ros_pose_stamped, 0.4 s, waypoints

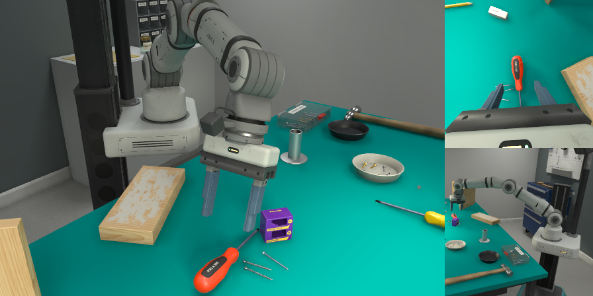R 172 -765 96, -21 -26 -94, -78 62 0, 66. Camera 100 -1285 457, 11 90 -42, 99 -12 0
pose: {position: {x: 0.1719, y: -0.7654, z: 0.0963}, orientation: {x: 0.429, y: -0.887, z: 0.072, w: 0.155}}
gripper: {position: 0.0658}

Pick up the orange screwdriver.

pose: {position: {x: 0.1649, y: -0.7780, z: 0.0712}, orientation: {x: 0.432, y: -0.885, z: 0.077, w: 0.157}}
